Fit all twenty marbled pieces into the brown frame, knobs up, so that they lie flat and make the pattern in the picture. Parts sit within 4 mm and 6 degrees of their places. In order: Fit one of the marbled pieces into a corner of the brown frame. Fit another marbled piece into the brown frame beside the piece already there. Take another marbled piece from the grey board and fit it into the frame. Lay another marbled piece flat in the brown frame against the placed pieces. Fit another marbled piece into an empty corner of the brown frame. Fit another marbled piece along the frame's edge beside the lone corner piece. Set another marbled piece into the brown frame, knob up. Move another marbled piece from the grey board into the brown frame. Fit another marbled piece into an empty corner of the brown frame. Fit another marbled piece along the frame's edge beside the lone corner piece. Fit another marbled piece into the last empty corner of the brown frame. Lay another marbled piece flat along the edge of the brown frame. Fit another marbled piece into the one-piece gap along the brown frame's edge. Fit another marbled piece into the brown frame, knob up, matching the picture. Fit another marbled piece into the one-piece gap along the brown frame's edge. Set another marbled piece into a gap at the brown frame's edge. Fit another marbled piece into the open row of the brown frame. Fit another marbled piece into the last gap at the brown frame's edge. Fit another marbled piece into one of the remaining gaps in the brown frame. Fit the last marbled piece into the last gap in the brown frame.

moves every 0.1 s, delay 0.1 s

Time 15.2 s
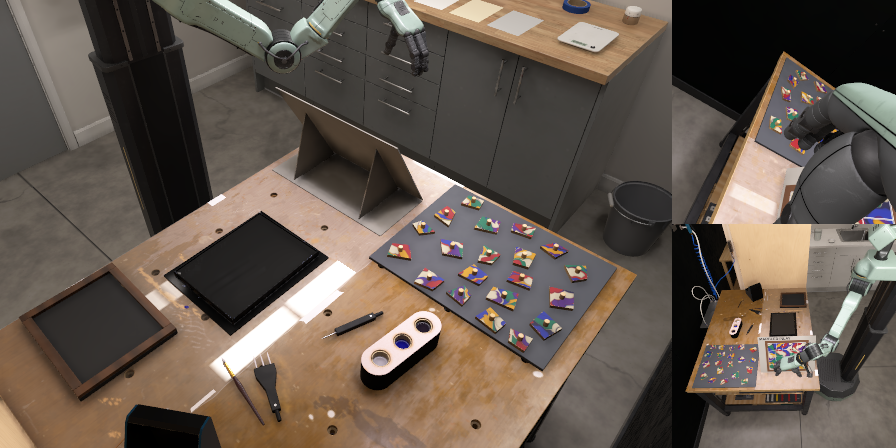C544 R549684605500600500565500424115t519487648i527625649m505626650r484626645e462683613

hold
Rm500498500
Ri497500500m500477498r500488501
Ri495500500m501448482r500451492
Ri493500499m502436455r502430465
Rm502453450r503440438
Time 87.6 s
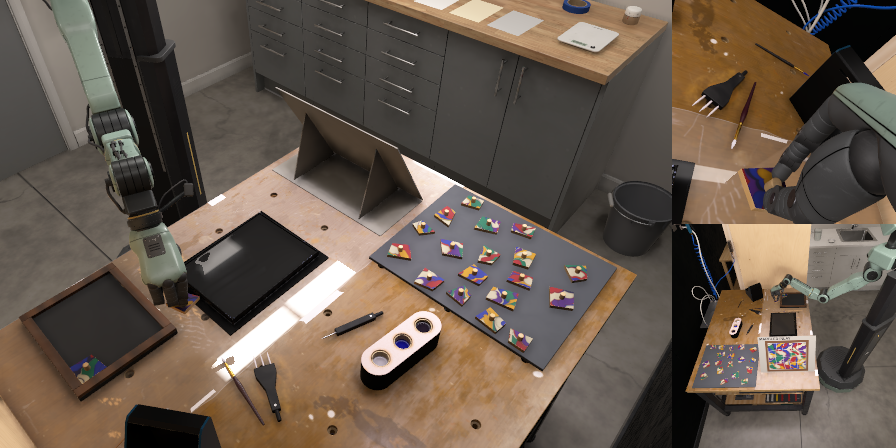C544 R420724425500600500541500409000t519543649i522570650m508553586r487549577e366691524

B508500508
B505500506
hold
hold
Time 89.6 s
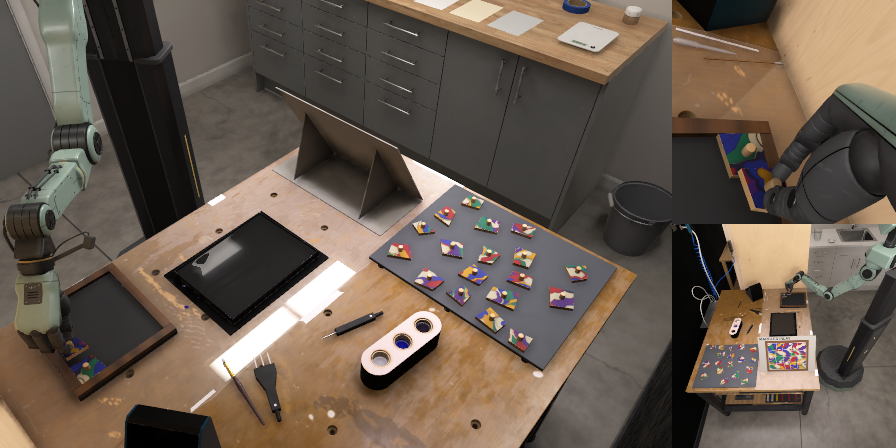C544 R360744410501600500510500401000t519543649i522570650m508553586r487549577e341700524

R501504500
hold
hold
hold
hold
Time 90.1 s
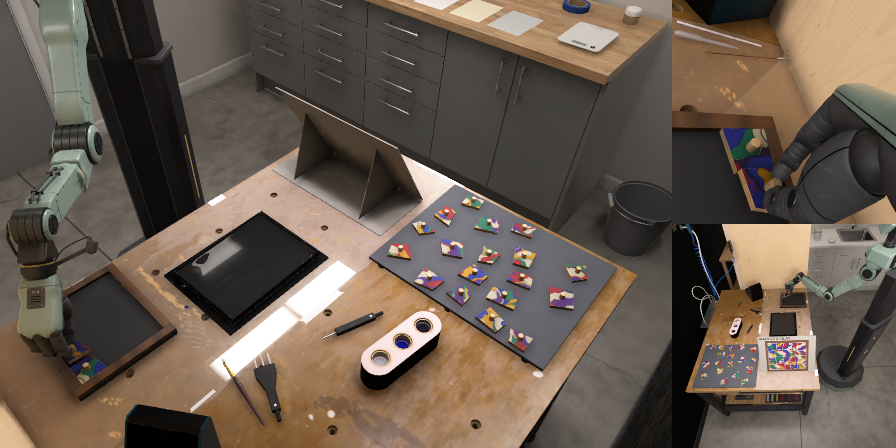C544 R360746410500600500510500401000t519543649i522570650m508553586r487549577e341700524

hold
R499499500
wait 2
R500500500
hold
R500503500
R500508500
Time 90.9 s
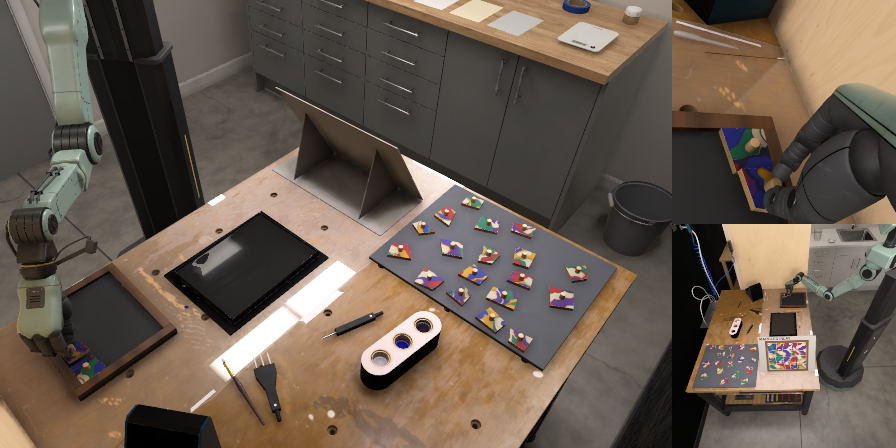C544 R360746410500600500510500401000t519543649i522570650m508553586r487549577e341700524

R500509499
R500507497
R500504497
hold
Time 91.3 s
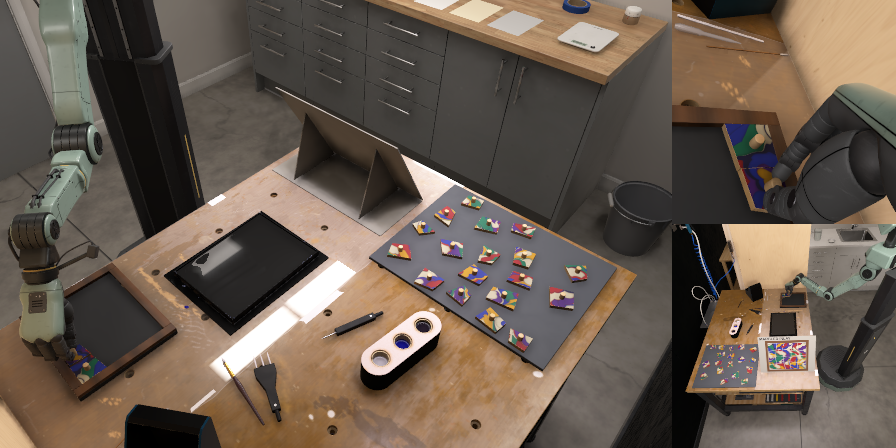C544 R360749409500600500510500401000t519543649i522570650m508553586r487549577e341700524

hold
R500500500
hold
hold
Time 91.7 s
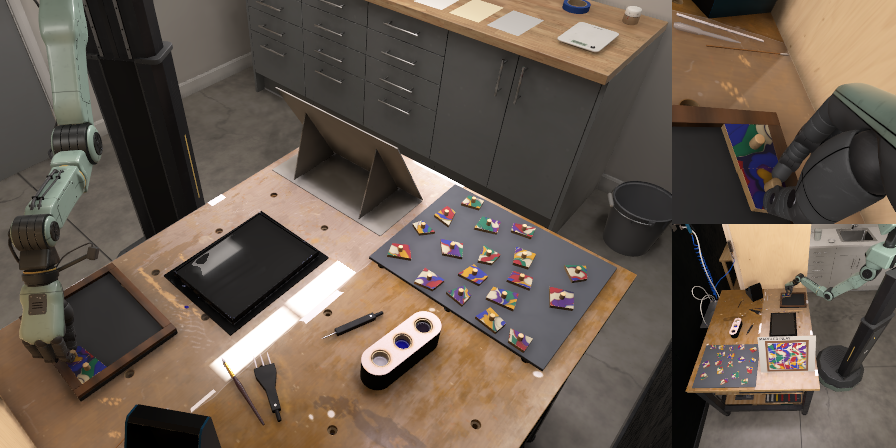C544 R360749409500600500510500401000t519542649i522570650m508553586r487549577e341700524

R500501500t501502499
Rt500501500i500499500
Rt500499500i500501500
hold
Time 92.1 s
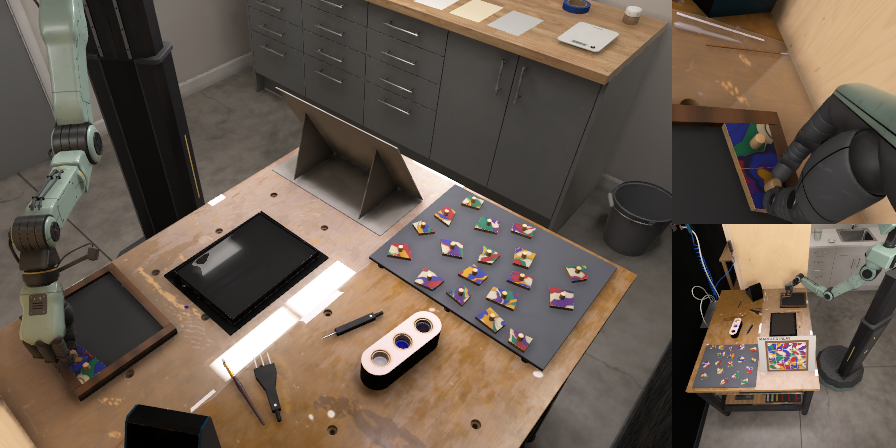C544 R360749409500600500510500401001t519541649i522570650m508553586r487549577e341700524

Rt500499500i500501500
Rt500499500i500502500
Rt500497500i499504500
R500498500t500494500i499507500m500500501r500500501
R500490500t500491500i498509500m500500502r500499502
R501479500
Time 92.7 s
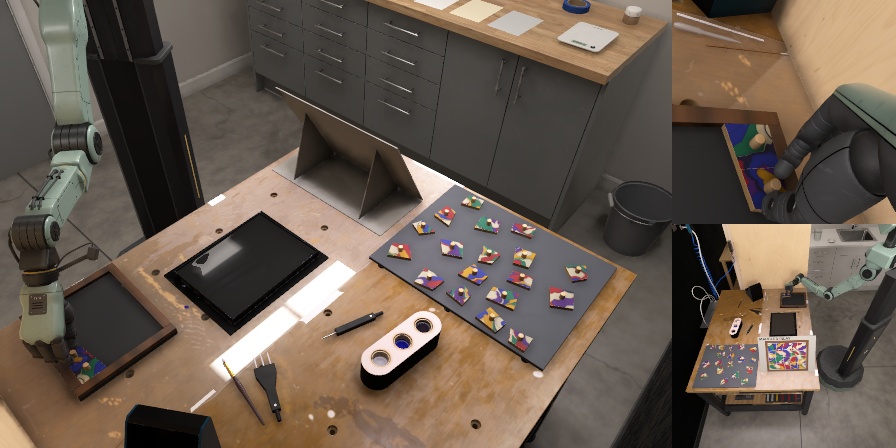C544 R360748409500600500510500401011t519535649i521577650m508553587r487549578e341700524

R511472502m500500502r500500502
R524471506500499500500r500500501
R542476510500498500500
R555482514501498500500
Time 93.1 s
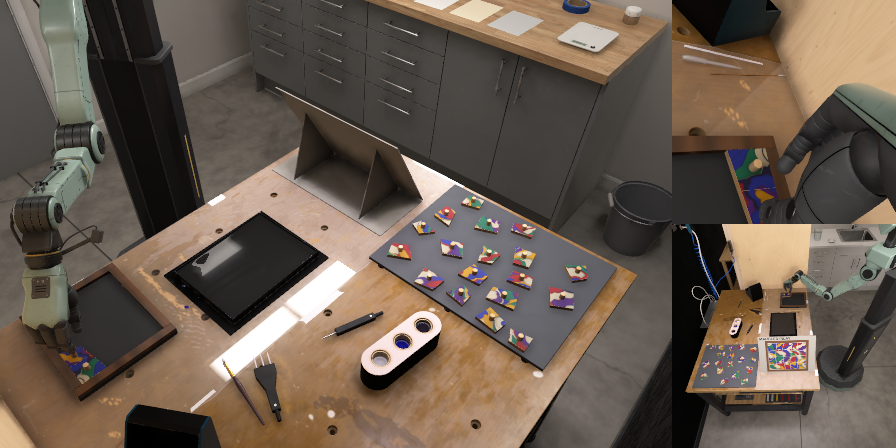C544 R371736412501600499511499401017t519531649i520581650m508553589r487548579e346699524

R560486518501498500500
R561488521500498500500
R560491524500497500500
R559492526
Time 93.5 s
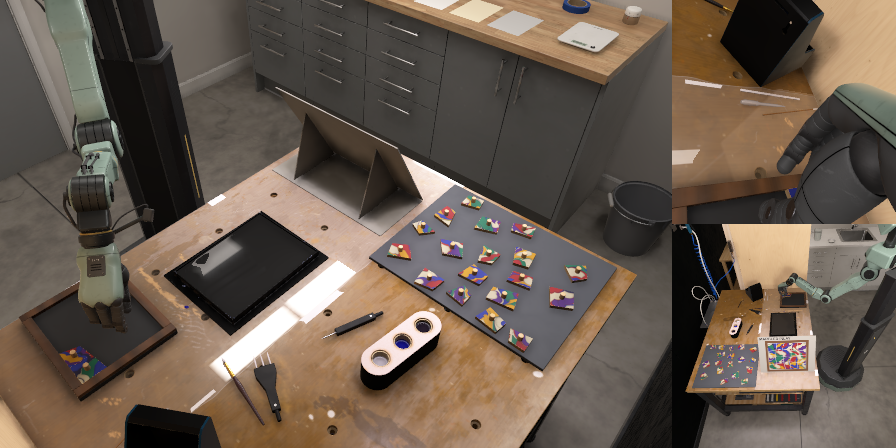C544 R398730421500600499515499401017t519531649i520581650m508553589r487548579e357699527

R557492529500498500500
R556493531500497500500
R555494533501497500500
R554494535501498500500
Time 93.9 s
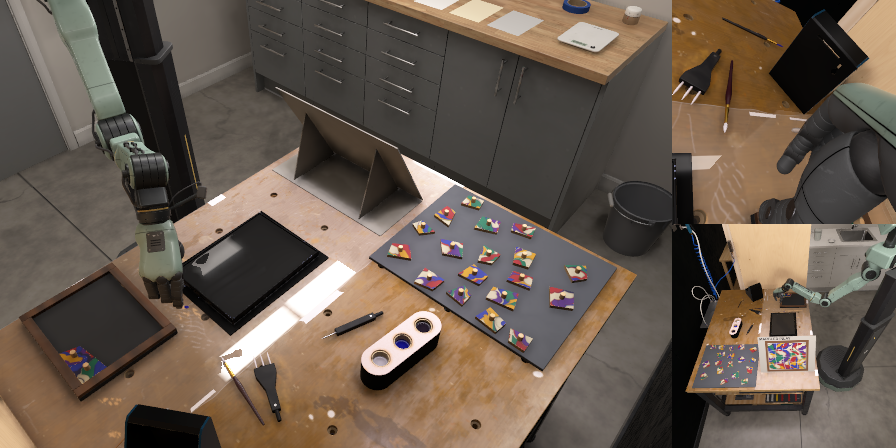C544 R423727435500600499518499402017t519531649i520581650m508553589r487548579e369698532

R552494537500498500500
R551495540500497500500
R549496542501497499500
R547496544501497499500
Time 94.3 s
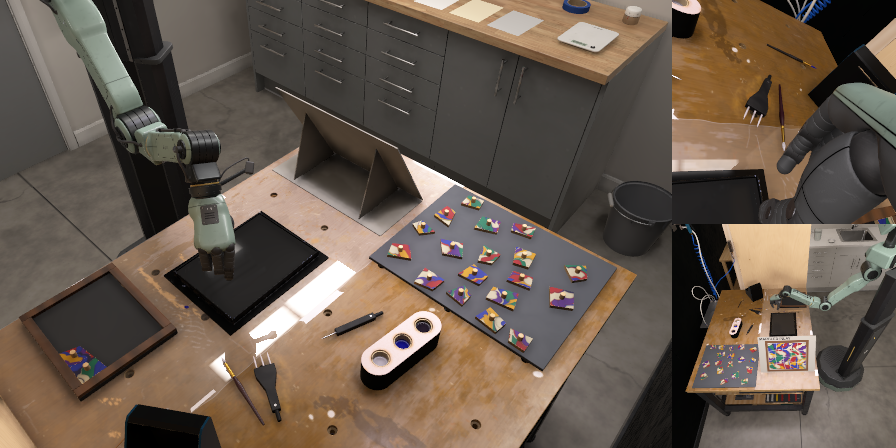C544 R446725453500600499522499402017t519531649i520581650m508553589r487548579e379698539

R545495545
R542495545500498500500
R533497538500498500500
R523498528
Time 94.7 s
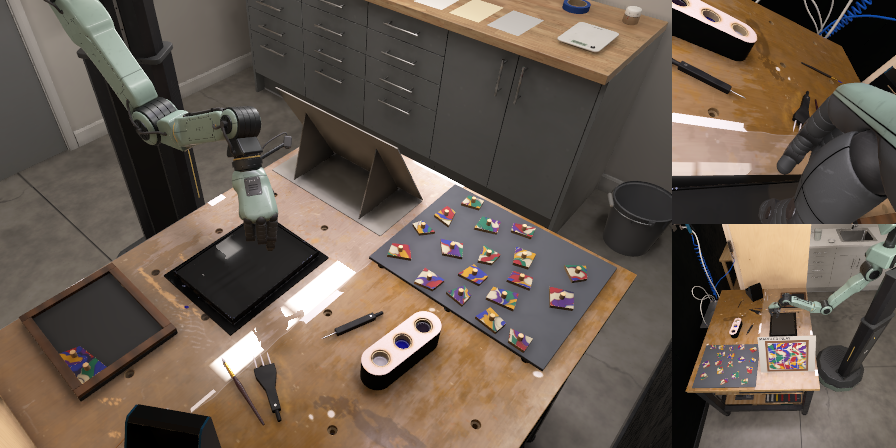C544 R464723472500600499525499403017t519531649i520581650m508553589r487548579e387697547

R511499514501499500500
hold
hold
hold
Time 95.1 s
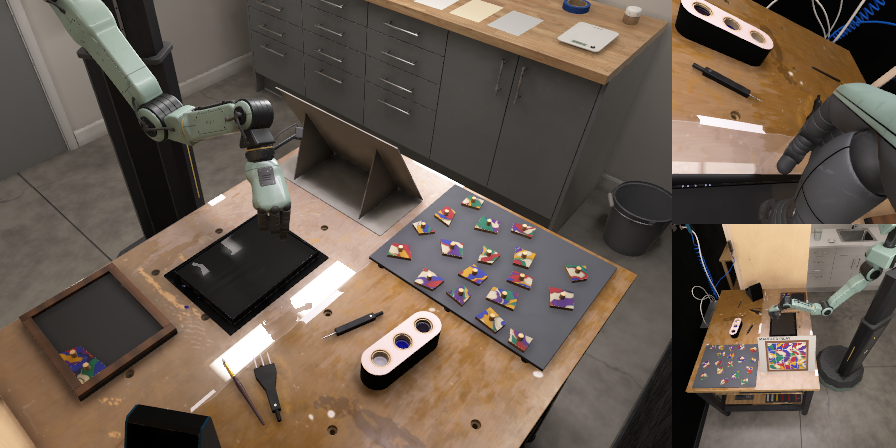C544 R467723475500600500525500403017t519531649i520581650m508553589r487548579e389697549

hold
hold
B497500497
B494500494
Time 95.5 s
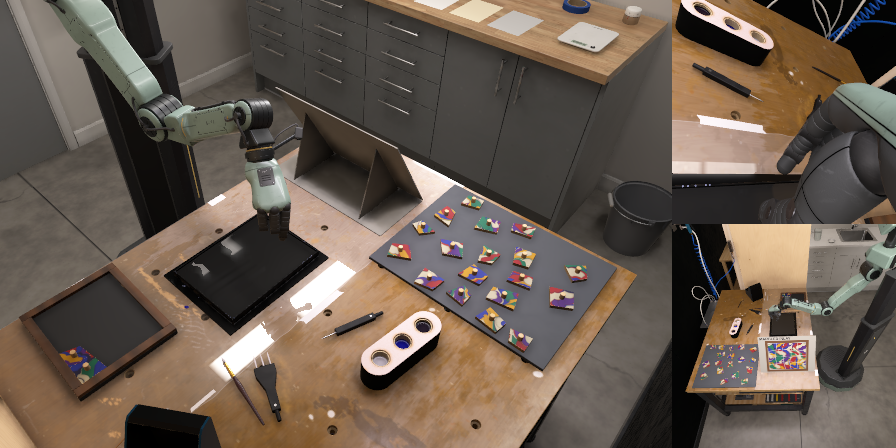C544 R467723475500600500525500403017t519531649i520581650m508553589r487548579e389697549

B491500491
B488500489
B484500486
B481500483
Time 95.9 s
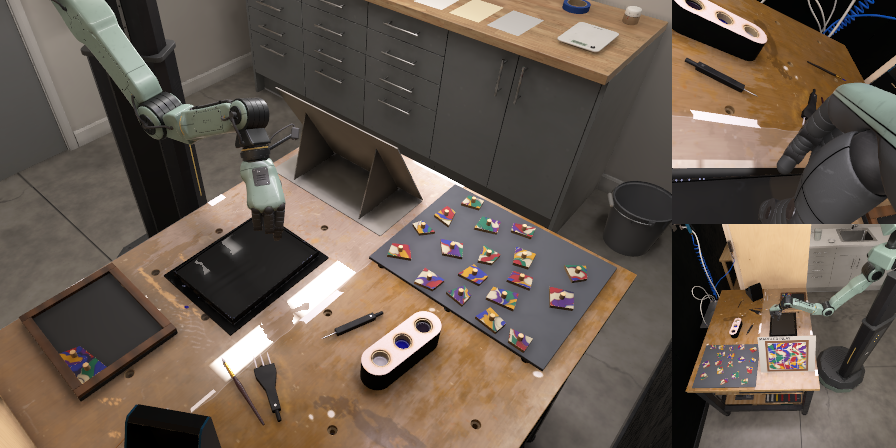C544 R463723476500600500522500402017t519531649i520581650m508553589r487548579e388697552

B479500480
B476500477
B473501474
B470501472
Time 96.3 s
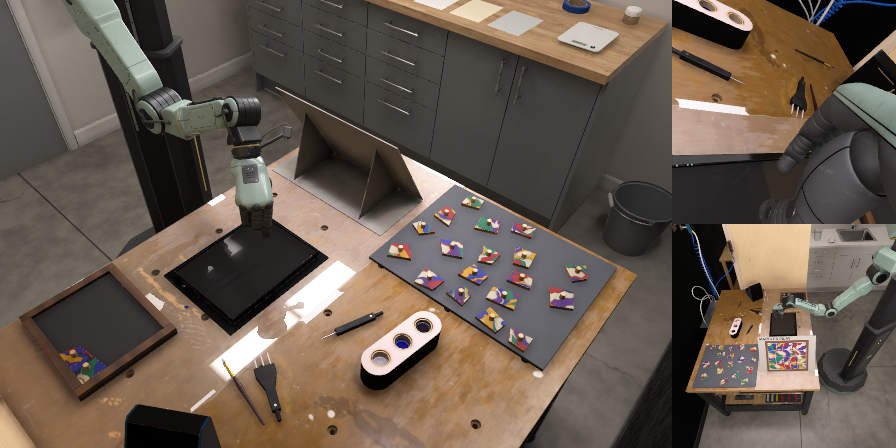C544 R456723478500600500515500401017t519531649i520581650m508553589r487548579e386697559

B468501471
B465501468
R499500500 B462501465
B459501462
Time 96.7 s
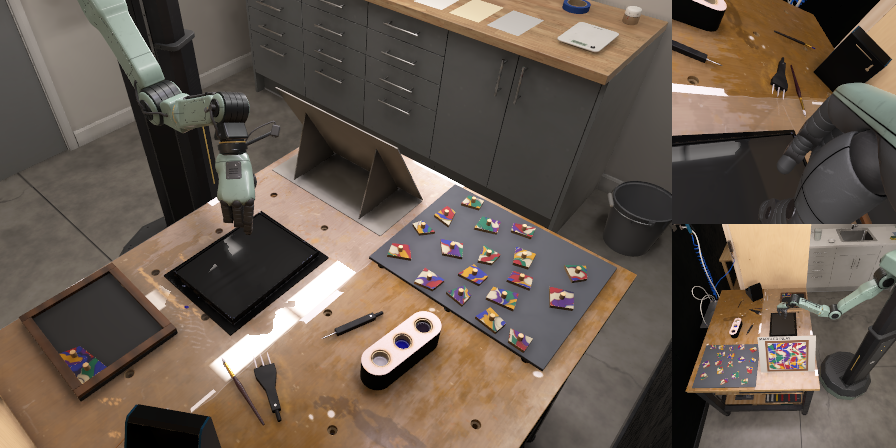C544 R446723482500600500505500400017t519531649i520581650m508553589r487548579e384697570

B457502459
B455502457
B453502457
B450502455
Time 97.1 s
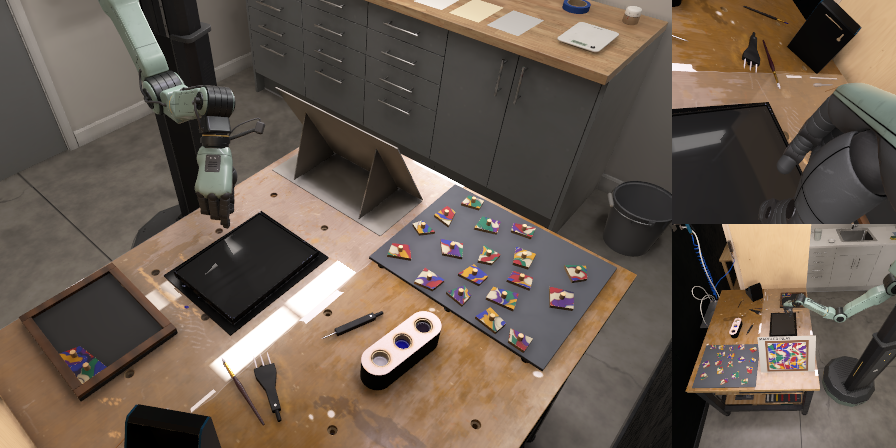C544 R433723488500600500491500400017t519531649i520581650m508553589r487548579e384697584

B448502452
B447503450
R500499500 B445503448
B443503448
